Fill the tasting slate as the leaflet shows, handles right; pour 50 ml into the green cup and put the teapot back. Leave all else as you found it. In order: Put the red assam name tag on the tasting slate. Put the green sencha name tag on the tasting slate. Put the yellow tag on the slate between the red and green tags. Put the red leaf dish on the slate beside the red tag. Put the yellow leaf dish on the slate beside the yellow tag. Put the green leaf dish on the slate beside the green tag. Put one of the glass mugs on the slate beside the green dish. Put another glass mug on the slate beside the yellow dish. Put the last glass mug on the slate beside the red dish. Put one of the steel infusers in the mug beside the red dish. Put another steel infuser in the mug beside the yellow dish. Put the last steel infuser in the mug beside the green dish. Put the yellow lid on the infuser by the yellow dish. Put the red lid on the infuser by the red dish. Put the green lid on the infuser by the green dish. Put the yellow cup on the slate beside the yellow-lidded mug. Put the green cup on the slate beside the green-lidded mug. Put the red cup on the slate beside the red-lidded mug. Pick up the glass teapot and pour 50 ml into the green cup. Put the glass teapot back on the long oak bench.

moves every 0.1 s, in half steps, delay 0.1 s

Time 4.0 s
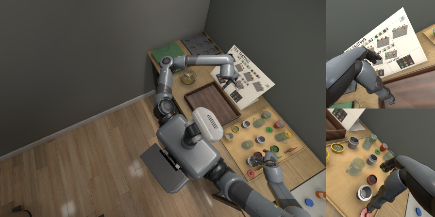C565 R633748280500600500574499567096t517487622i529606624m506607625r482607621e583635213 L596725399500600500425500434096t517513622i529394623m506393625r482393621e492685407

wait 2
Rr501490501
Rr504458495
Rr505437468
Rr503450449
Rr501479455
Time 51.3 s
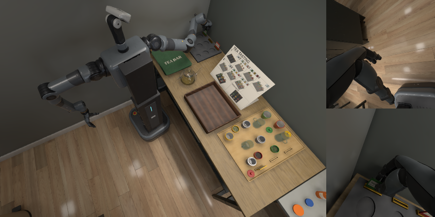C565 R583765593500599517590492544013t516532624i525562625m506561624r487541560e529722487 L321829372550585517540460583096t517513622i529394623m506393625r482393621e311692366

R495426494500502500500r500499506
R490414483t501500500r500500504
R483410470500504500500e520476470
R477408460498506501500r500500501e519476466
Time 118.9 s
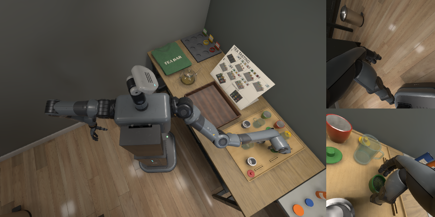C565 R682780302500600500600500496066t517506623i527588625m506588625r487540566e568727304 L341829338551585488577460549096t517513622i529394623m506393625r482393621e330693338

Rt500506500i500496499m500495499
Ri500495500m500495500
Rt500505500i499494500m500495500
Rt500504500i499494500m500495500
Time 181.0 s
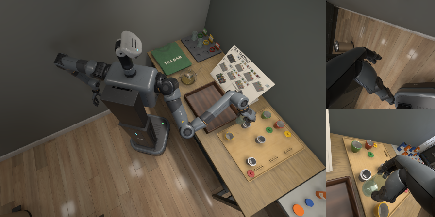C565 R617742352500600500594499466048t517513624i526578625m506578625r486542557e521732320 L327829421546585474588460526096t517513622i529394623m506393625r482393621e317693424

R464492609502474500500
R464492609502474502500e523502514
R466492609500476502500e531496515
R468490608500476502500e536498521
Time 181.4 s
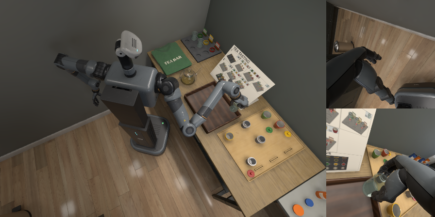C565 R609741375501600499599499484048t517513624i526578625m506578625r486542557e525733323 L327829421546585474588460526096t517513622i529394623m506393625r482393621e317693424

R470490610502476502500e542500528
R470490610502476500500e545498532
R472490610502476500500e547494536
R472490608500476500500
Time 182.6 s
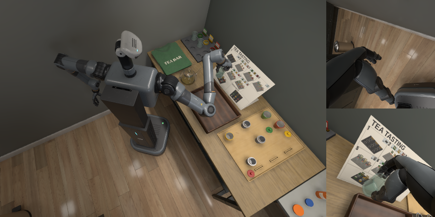C565 R592734446501600499593500537048t517513624i526578625m506578625r486542557e557724356 L327829420546585474588460526096t517513622i529394623m506393625r482393621e317693424

R484490613502476500500
R484490613502476500500
R486490613502474500500e519472580
R486490613502474500500e513474585
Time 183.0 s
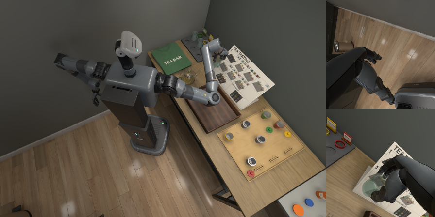C565 R588732470501600499585500553048t517513624i526578625m506578625r486542557e563718374 L327829421546585474588460526096t517513622i529394623m506393625r482393621e317693424

R486490613504476500500
R486492615504476500500
R486494615502474500500
R486498615502474500500
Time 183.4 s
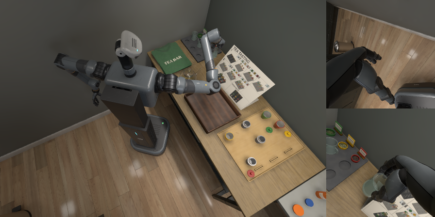C565 R586730494501600499574500568048t517513624i526578625m506578625r486542557e562714394 L327829421546585474588460526096t517513622i529394623m506393625r482393621e317693424

R484510613502476500500
R485524605502478500500
R488534585502480500500
R490542563504484500500
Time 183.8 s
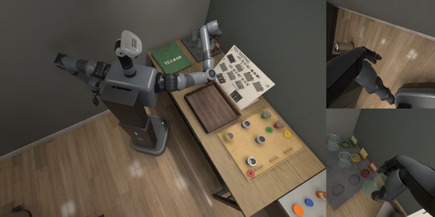C565 R583733516501600499561501579048t517513624i526578625m506578625r486542557e555713413 L327829421546585474588460526096t517513622i529394623m506393625r482393621e317693424

R492546545504490498500
R495548534502492498500
R496550526502494500500
R496554522502496500500
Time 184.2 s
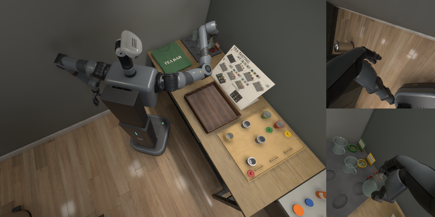C565 R582742526501600500555500583048t517513624i526578625m506578625r486542557e551715419 L327829421546585474588460526096t517513622i529394623m506393625r482393621e317693424

R497554516500496500500
R497554510
R497554506
R500554502
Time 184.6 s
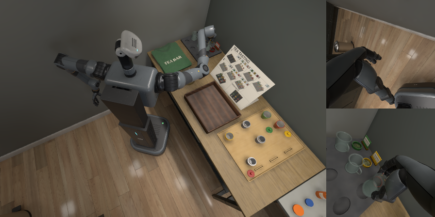C565 R581754529501600500553500585048t517513624i526578625m506578625r486542557e548718421 L327829421546585474588460526096t517513622i529394623m506393625r482393621e317693424

R500546500502498500500
R500536498
R500520500
hold
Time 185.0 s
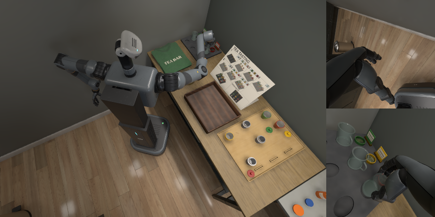C565 R581763529501600500553499585048t517513624i526578625m506578625r486542557e547721420 L327829421546585474588460526096t517513622i529394623m506393625r482393621e317693424

hold
hold
R500490496500502498500
R500482496
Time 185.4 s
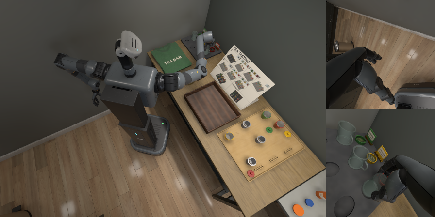C565 R582763529501600500553499585048t517513624i526578625m506578625r486542557e547721420 L327829421546585474588460526096t517513622i529394623m506393625r482393621e317693424

R498486496
hold
hold
hold
R500506500
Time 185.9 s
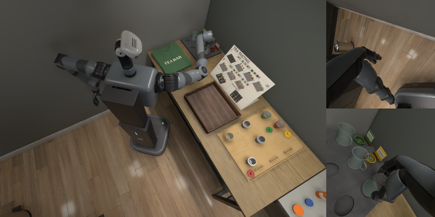C565 R581761529502600500553499584048t517513624i526578625m506578625r486542557e547721419 L327829421546585474588460526096t517513622i529394623m506393625r482393621e317693424

R500516500
R500520500
R500518502
hold
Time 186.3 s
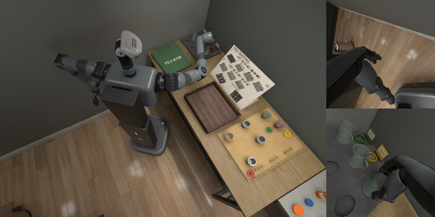C565 R581765529502600500553499584048t517513624i526578625m506578625r486542557e546722420 L327829421546585474588460526096t517513622i529394623m506393625r482393621e317693424

R500502500
hold
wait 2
Rt500513498i500494499m500494499
Rt500504500i500498500m500498500
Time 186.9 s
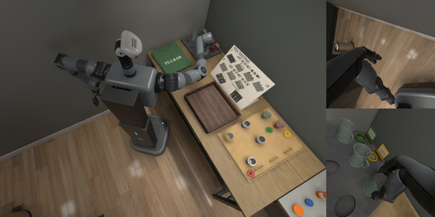C565 R581765529502600500553499584048t516513624i526578625m506578625r486542557e546722420 L327829421546585474588460526096t517513622i529394623m506393625r482393621e317693424

Rt500499500i500501500m500501500
Rt500499500i500501500m500501500
Rt500499500i500502500m500502500
R500496500t500498500i500502500m500502500
R500482500t501495500i501506500m500506500r500499501
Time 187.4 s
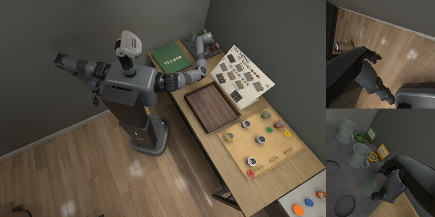C565 R581765529502600500553499584053t516511624i527580625m506581625r486542557e546722420 L327829421546585474588460526096t517513622i529394623m506393625r482393621e317693424

R500462500t501494500i501508500m500507500r500499505e512482499
R500440498t500496500r500498506
R500422496r500499506
R503412492498502500500r500499505
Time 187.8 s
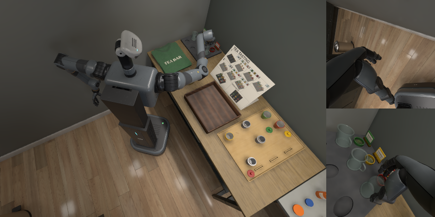C565 R582756529502600501554498584066t517505624i527588625m506587625r487541562e549718419 L327829421546585474588460526096t517513622i529394623m506393625r482393621e317693424

R503410486498504500500
R504414476500504500500r500500502
R509416465500506500500
R512424453500508500500
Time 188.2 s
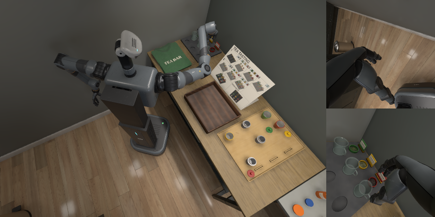C565 R582737525502600500556498583066t517505624i527588625m506588625r487540566e553713417 L327829421546585474588460526096t517513622i529394623m506393625r482393621e317693424

R513432441500512502500
R517444421498514502500e535484443
R520454405498518500500
R523470396500520500500
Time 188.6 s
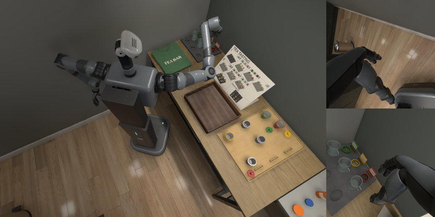C565 R585723510502600500563498578066t517505624i527588625m506588625r487540566e560710404 L327829421546585474588460526096t517513622i529394623m506393625r482393621e317693424

R524486392500520502500
R524502390498520502500
R524510390498520502500
R524516390498520502500
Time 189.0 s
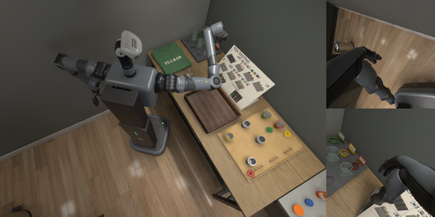C565 R590721487502600501574498567066t517505624i527588625m506588625r487540566e565711384 L327829421546585474588460526096t517513622i529394623m506393625r482393621e317693424

R524518388498520502500
R524520388498520500500
R524520390498520500500
R526520390498520502500
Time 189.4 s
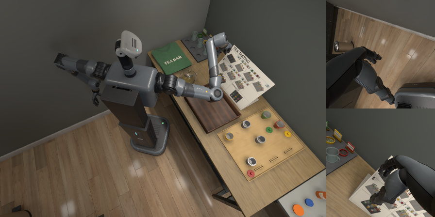C565 R595724464502600500583498556066t517505624i527588625m506588625r487540566e562716365 L327829421546585474588460526096t517513622i529394623m506393625r482393621e317693424

R526520390498522502500
R524520388498522500500
R522520388498520500500
R524520388498520502500
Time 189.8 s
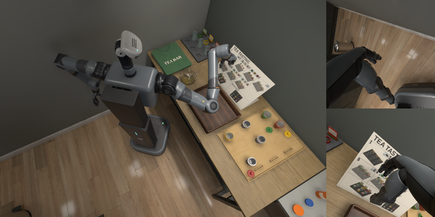C565 R600728441502600500590498544066t517505624i527588625m506588625r487540566e554725350 L327829421546585474588460526096t517513622i529394623m506393625r482393621e317693424

R524520390498520502500
R524520390498520500500
R524520388498522500500e449518441
R522518387500522500500e447514445
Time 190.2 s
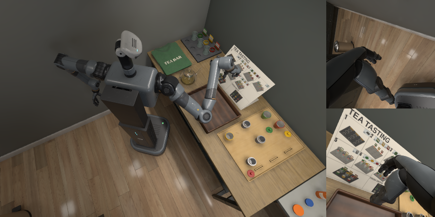C565 R605732417501600500595499530066t517505624i527588625m506588625r487540566e543730337 L327829421546585474588460526096t517513622i529394623m506393625r482393621e317693424

R522518387500520500500
R522518389498520500500
R522520391498520502500
R521518393498520500500
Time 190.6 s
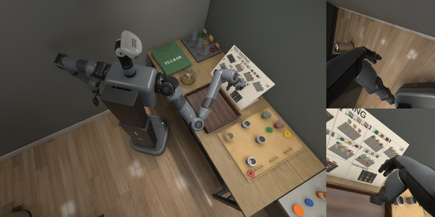C565 R610736394501600500599499515066t517505624i527588625m506588625r487540566e532733328 L327829421546585474588460526096t517513622i529394623m506393625r482393621e317693424

R524518392498520500500e455502468
R522518389500520500500e458498470
R522518391500520500500
R522518391500520500500
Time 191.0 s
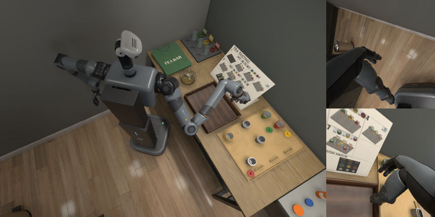C565 R615740370501600500600499501066t517505624i527588625m506588625r487540566e523734322 L327829421546585474588460526096t517513622i529394623m506393625r482393621e317693424

R522516391498520500500
R522518391498520500500
R522518391500520500500
R521516393500520500500
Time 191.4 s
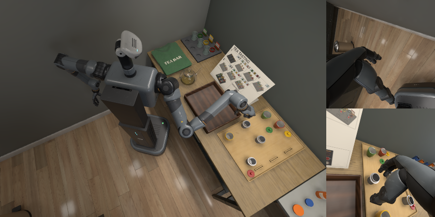C565 R620744347500600500599500486066t517505624i527588625m506588625r487540566e518734319 L327829421546585474588460526096t517513622i529394623m506393625r482393621e317693424

R519518393498520500500e489488485
R520518391498520498500
R522516391500520498500
R521516393500518500500
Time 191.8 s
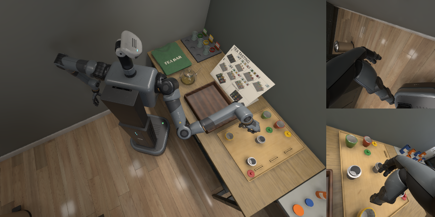C565 R624748324500600500596500471066t517505624i527588625m506588625r487540566e517731317 L327829421546585474588460526096t517513622i529394623m506393625r482393621e317693424

R521518393498518500500
R522518391498520498500
R522516391498520498500
R521516395498520500500
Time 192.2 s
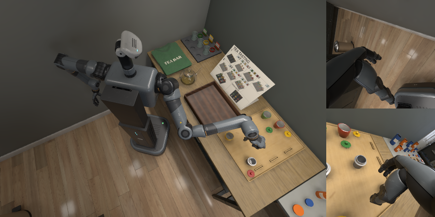C565 R629752300500600500591500458066t517505624i527588625m506588625r487540566e520727316 L327829421546585474588460526096t517513622i529394623m506393625r482393621e317693424

R521520401498518500500
R517532425498514498500
R511542449498510498500
R506542474
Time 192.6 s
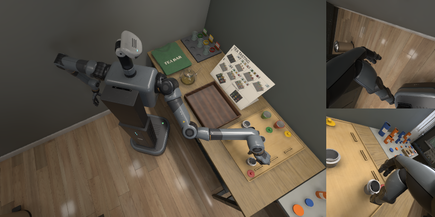C565 R633758282500600500585500448066t517505624i527588625m506588625r487540566e526724317 L327829421546585474588460526096t517513622i529394623m506393625r482393621e317693424

R503536492
R500522500
hold
hold
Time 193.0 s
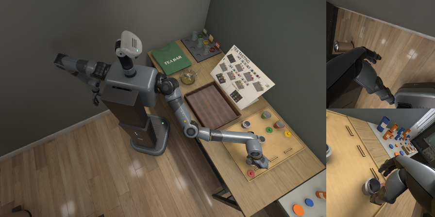C565 R634764279500600500584500446066t517505624i527588625m506588625r487540566e526725318 L327829421546585474588460526096t517513622i529394623m506393625r482393621e317693424

hold
R502510502t500504500i500495500m500496500
R502522502
R500526500t500504500
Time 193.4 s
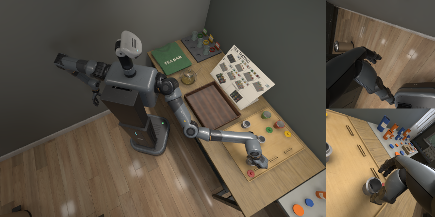C565 R634767280500600500584500447060t517508624i527584625m506585625r487540566e527726319 L327829421546585474588460526096t517513622i529394623m506393625r482393621e317693424

R500522500t500504500i500498500m500498499
R500514500t500501500i500499500m500499500
R500504500i500501500
Ri500501500
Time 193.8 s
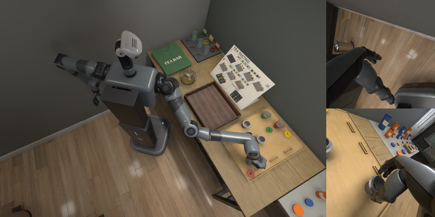C565 R634770280500600500584500446057t517510624i527584625m506583625r487540566e527727319 L327829421546585474588460526096t517513622i529394623m506393625r482393621e317693424

hold
Rt500502500i500497500m500497500
Rt500505500i500495500m500495500
Ri500495500m500495500
Rt500504500i500495500m500494500
Rt500504500i500495500m500494500
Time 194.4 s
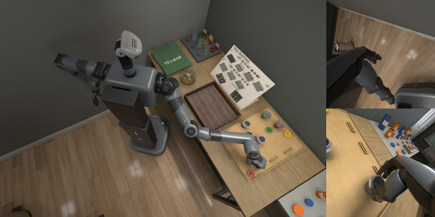C565 R634770280500600500584500446048t517514624i526579625m506578625r487540566e527727319 L327829421546585474588460526096t517513622i529394623m506393625r482393621e317693424

Rt500504500i500495500m500494500
Rt500504500i500495500m500494500
Rt500500499i500495500m500499500
Rt500499500i500495500
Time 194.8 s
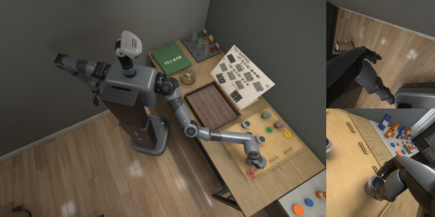C565 R634770280500600500584500446039t517517624i526573625m506572625r487540566e527727319 L327829421546585474588460526096t517513622i529394623m506393625r482393621e317693424

Rt500504500i500499500m500497499
Rt501511499i500498499m500494498r500500498
Rt501512498r500500497
Rt501512498i500496499m500494498r500500497
